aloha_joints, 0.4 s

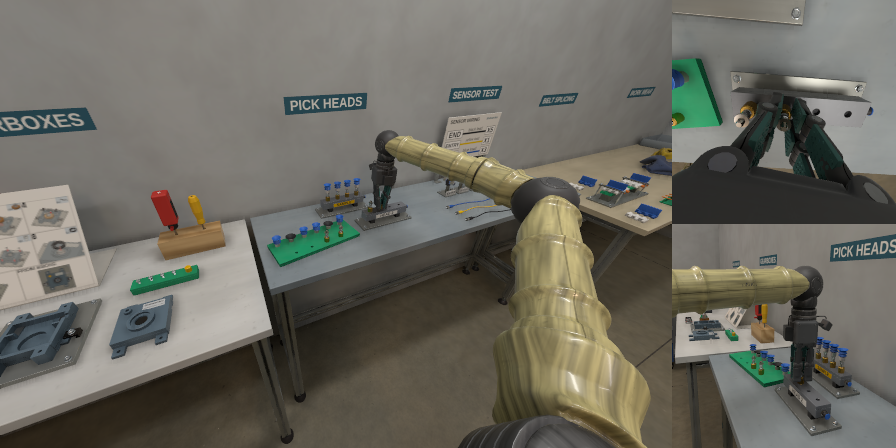R joints 105 64 77 74 -84 -92 -152, 801 -634 949, 1 1 -100, -32 -95 -1, 14. Torso joints 555. Camera 128 -45 1424, 72 -41 -55, -50 -87 0
[1.825, 1.124, 1.346, 1.295, -1.463, -1.600, -2.658, 0.13, 0.555]

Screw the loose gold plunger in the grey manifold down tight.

[1.817, 1.127, 1.356, 1.299, -1.469, -1.598, -2.300, 0.00, 0.556]
